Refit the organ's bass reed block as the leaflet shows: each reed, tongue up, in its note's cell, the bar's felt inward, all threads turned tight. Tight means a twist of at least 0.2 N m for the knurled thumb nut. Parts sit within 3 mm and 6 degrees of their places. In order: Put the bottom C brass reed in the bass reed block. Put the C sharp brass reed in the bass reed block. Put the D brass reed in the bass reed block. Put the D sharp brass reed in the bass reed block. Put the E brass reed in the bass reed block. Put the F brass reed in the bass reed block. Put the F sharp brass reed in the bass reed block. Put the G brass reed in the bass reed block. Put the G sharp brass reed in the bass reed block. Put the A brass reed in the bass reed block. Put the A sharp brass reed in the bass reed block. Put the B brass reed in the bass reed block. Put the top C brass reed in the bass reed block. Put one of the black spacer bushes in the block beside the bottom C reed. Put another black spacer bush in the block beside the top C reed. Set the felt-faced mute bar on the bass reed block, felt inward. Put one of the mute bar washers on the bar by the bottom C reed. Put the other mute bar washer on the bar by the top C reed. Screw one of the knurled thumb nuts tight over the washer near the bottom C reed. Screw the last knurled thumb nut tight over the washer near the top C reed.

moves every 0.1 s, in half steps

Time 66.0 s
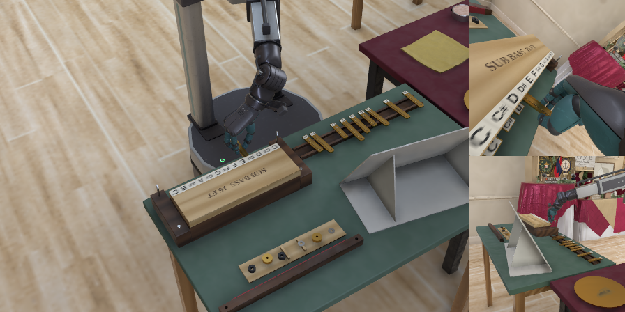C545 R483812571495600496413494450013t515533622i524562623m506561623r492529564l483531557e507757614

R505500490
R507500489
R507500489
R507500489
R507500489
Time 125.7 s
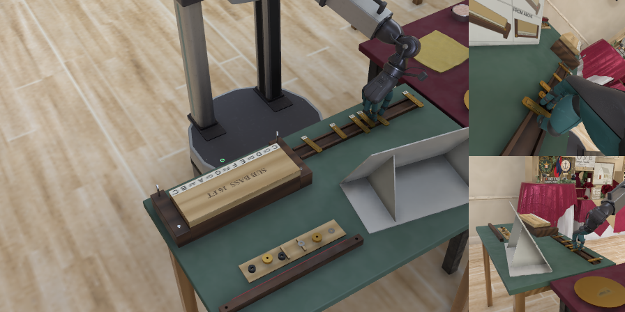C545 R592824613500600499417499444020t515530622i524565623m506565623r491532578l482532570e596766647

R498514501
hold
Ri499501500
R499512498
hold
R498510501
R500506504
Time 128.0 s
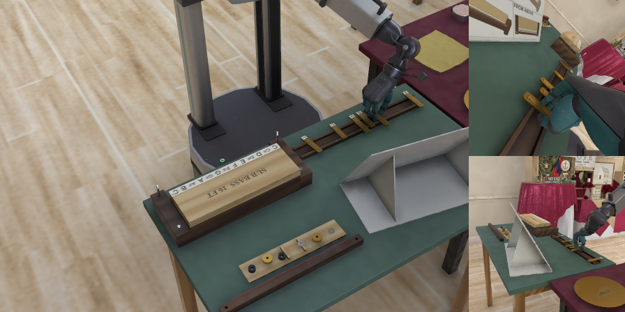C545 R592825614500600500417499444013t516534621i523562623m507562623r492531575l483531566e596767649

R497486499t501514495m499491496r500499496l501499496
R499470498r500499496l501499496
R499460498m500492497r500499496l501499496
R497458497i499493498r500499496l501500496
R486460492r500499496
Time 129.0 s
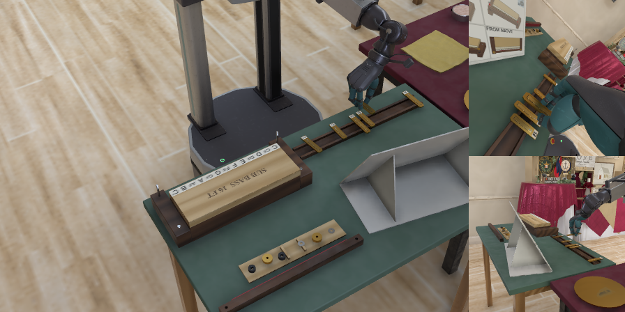C545 R576806608500600500416500445013t515533622i523562623m506561623r492529566l483531557e583752645

R408464460500502500500
R408466460500502500500
R409468462
R409470462
R409474462498502501500
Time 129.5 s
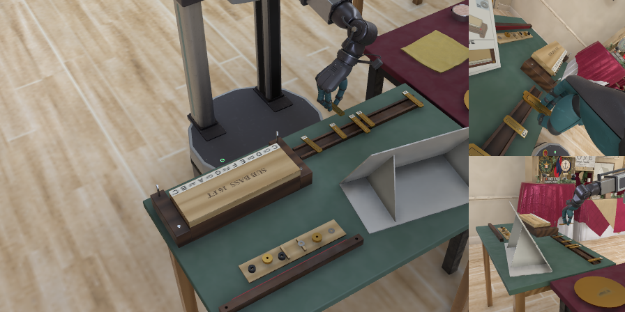C545 R551797597501600500416501446013t515533622i523562623m506561623r492529565l483531556e561743637

R412480465
R410488466501502502500
R406496467501504502500
R404504468
R402510469
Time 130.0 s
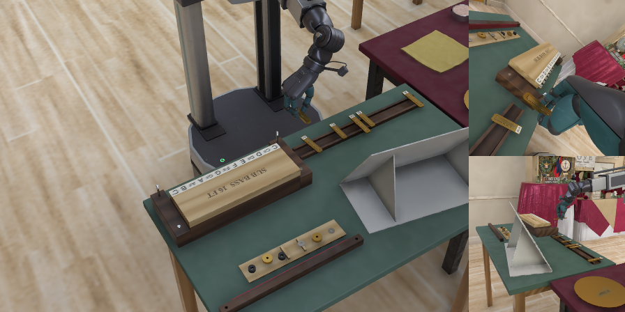C545 R525796588500600500415501448013t515533622i523562623m506561623r492529565l483531556e541741629

R401512469498502501500
R401514469
R401516469
R403518470501502502500
R403518470
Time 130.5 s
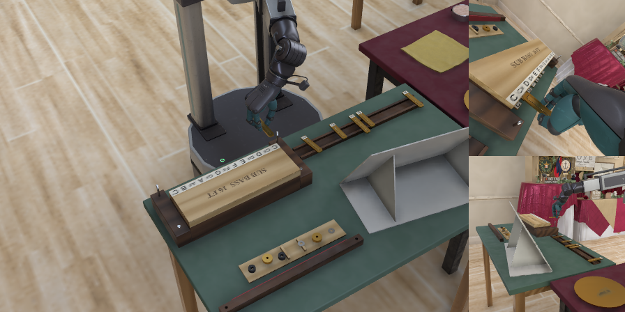C545 R498800580500600501414501449013t515533622i523562623m506561623r492529565l483531556e519744622

R403518470498502501500
R402520469498502501500
R402522469
R404522468
R408522466498502501500
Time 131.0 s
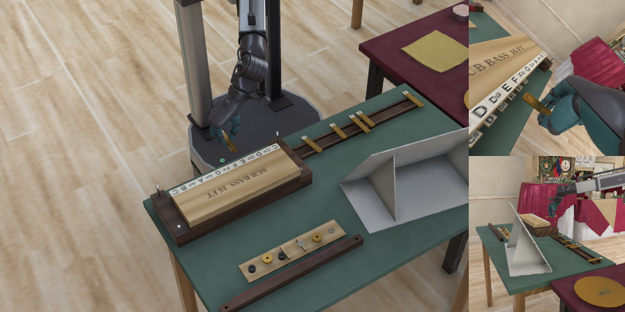C545 R471805572501600500413501450013t515533622i523562623m506561623r492529565l483531556e497749614

R419522467
R432522468501502502500
R451518472501502502500
R469516475
R490514478
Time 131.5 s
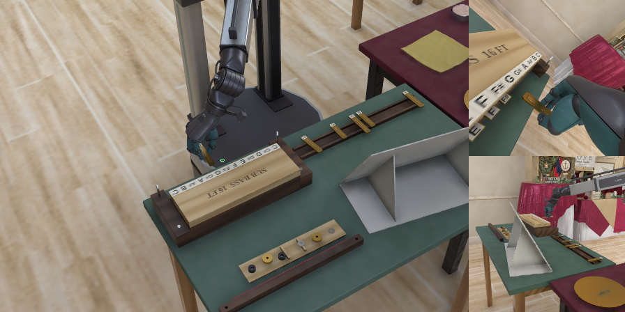C545 R457810565501600500413501451013t515533622i523562623m506561623r492529565l483531556e483754606

R500514478
R506512483
R508508486
R507504491
R504502494
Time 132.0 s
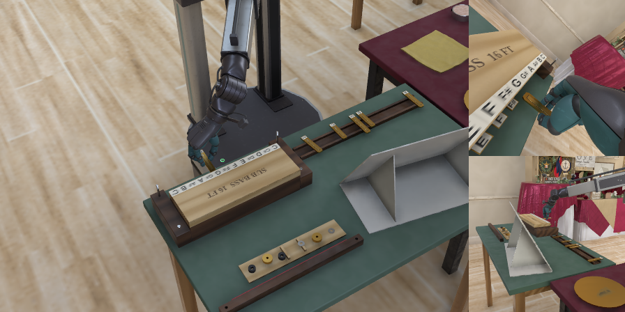C545 R458812561500600500413500451013t515533622i523562623m506561623r492529565l483531556e483756602

hold
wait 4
R503500501
Rt500515495r500500498
hold
hold
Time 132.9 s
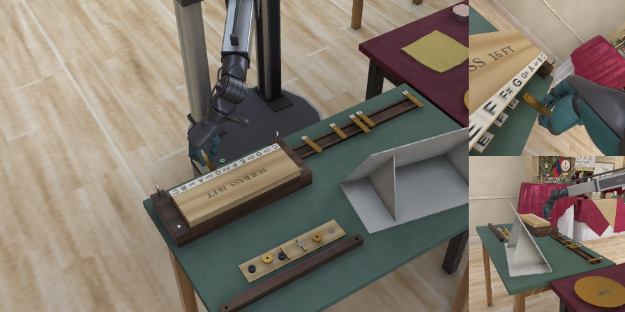C545 R458812561500600500413500451013t515533622i523562622m506561623r492529565l483531556e484756602

R503498497
R504498494501498502500
R505498492
R507498489499498503500
R507500489
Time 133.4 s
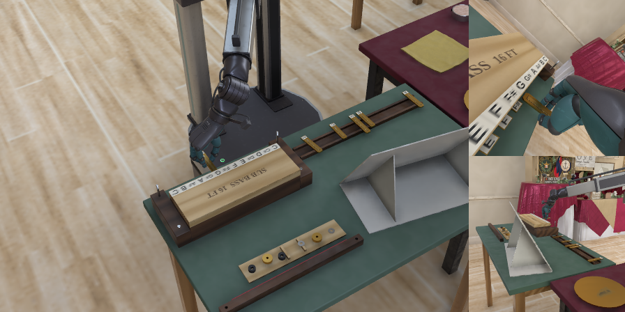C545 R459812559499600500413499450013t514533622i523562622m506561623r492529564l483531556e485756601

R507500489
R507500489
R507500489t502515495i500494499m499491496
R507500489
R507500489
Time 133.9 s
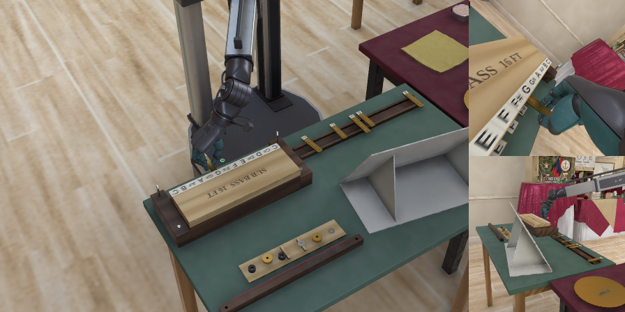C545 R461812557499600500413499450013t515533622i524562623m506561623r492529564l483531556e486757598

R507500489
R507500489
R507500489
R507500489
R507500489
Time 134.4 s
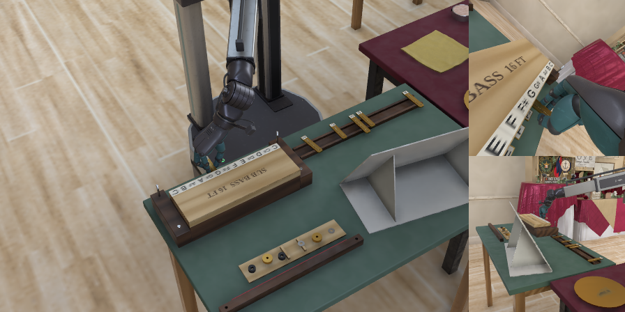C545 R462812554499600500413499450013t515533622i524562623m506561623r492529564l483531556e487757595

R507500489
R507500489
R505500490
R503500492
hold
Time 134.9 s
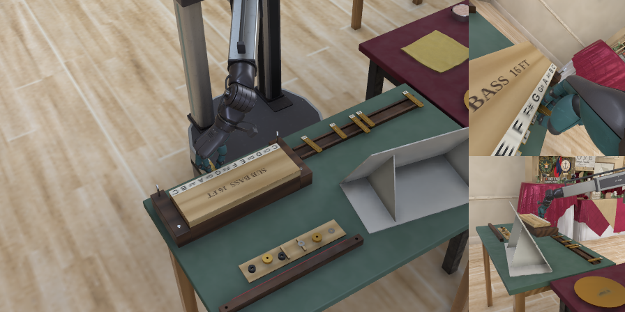C545 R463812551499600500413499450013t515533622i524562623m506561623r492529564l483531556e488757593

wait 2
R502500499t501508497i499497499m500496498r500500499
Rt499500500i499500500m500501500r500500501l501500500
Rt500499500i500501500r499500500l500500499
Rr500500499l499500500
Rt500499500i501501500m500501500r500500499l500500501
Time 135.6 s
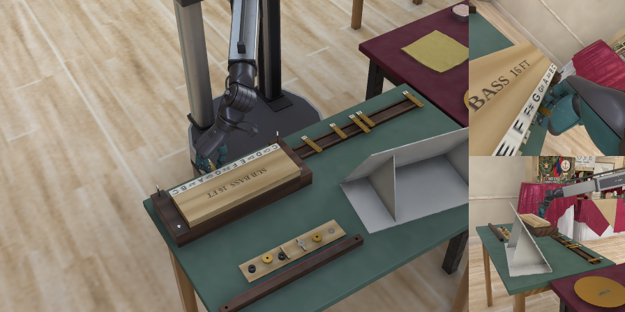C545 R463812551499600500413499450017t515531622i524563623m506563623r492528565l483531556e488757593

Ri500501500l500500501
Rt500495500i500505500m500505500r500500501
Rr499501505l500499505
Rt500497500r499501506l500500509
Rl500500508
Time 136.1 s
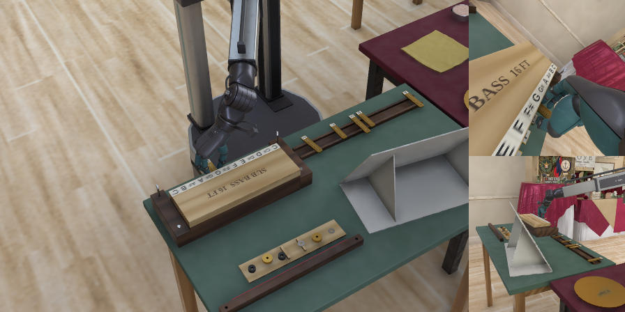C545 R463812551499600500413499450026t515527622i524568623m506567623r492529569l483530561e488757593

R496500506r500501503l500501508
R490500519r500501503
R483500534r500501503l500502505
R474500549r500501503
R467500549500504500500r500501503
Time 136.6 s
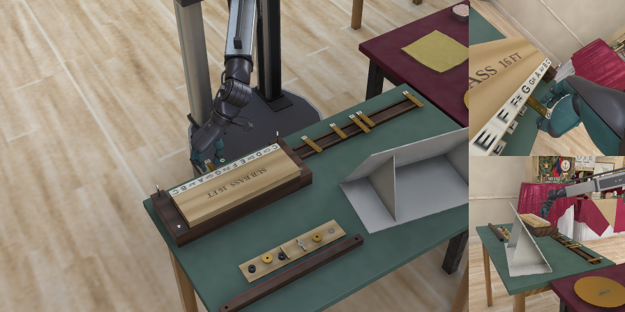C545 R459812559499600500413499450026t515527622i524568623m506568623r492531576l482532569e485757600

R467500536500510500500l500501502
R472500515499514498500
R476502498499518498500l500500501
R487502488500516500500
R501500480500508500500
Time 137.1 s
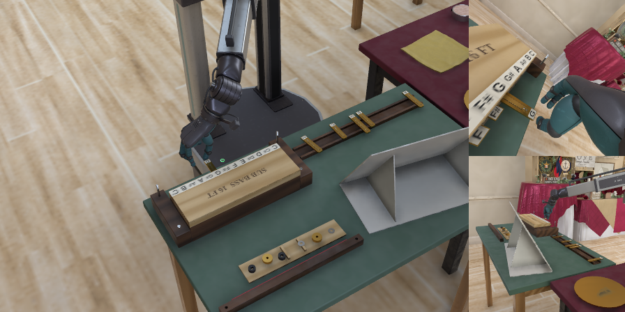C545 R452813562500600499408499461026t515527622i524568623m506568623r492532578l482532570e480757601

R510498475
R516498470
R520498467
R521498464
R520498467
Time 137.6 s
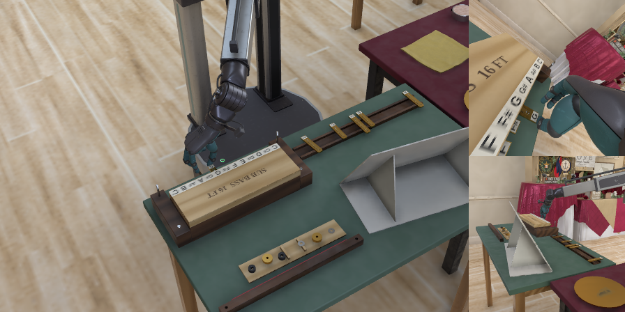C545 R456812554500600499407500462026t515527622i524568623m506568623r492532578l482532570e484757593

R516498475
R512500481
R509500484
R507500489
hold
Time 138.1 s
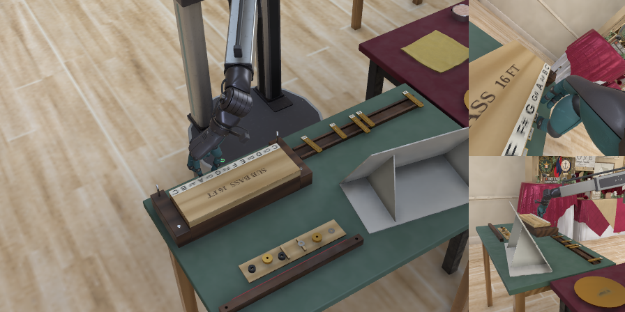C545 R459812549500600499407500462026t515527622i524568623m506568623r492532578l482532570e486757588

hold
hold
R493494511t501503500i499497500m501497500
R488486524t501506499m500497499r500499499
R487472527t501511497i499495499m500494498r500499496l501499497
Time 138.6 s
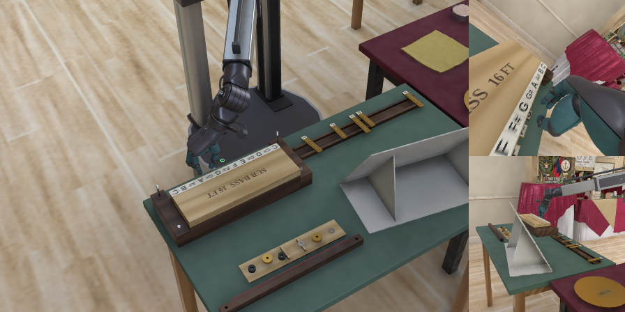C545 R457810553500600499408500462020t515531622i523566623m506565623r492531578l482532570e485755591

R492464524t500501500i500499500m500499500r499500500l501500501
R504466526r500500501
R517472532m500502501l500501502
R536476540
R555480548502498499500t500499500
